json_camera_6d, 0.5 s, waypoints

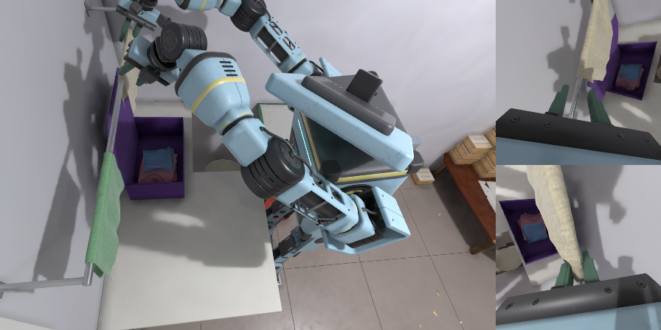R -373 -387 906, -58 61 53, -79 -26 -56, 17. L -285 -220 725, -75 13 64, 64 35 68, 36. Base. Camera 1139, 13 -55 -82
{"right": {"position": [-0.373, -0.387, 0.906], "rotation": [0.200, 0.747, -0.634, -0.787, -0.263, -0.558], "gripper": 0.017}, "left": {"position": [-0.285, -0.220, 0.725], "rotation": [0.139, -0.927, 0.347, 0.642, 0.351, 0.681], "gripper": 0.036}, "base": [0.000, 0.000, 0.000]}

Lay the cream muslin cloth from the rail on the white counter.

{"right": {"position": [-0.375, -0.384, 0.905], "rotation": [0.199, 0.747, -0.635, -0.787, -0.264, -0.557], "gripper": 0.014}, "left": {"position": [-0.304, -0.233, 0.755], "rotation": [0.183, -0.927, 0.327, 0.604, 0.369, 0.707], "gripper": 0.036}, "base": [0.000, 0.000, 0.000]}
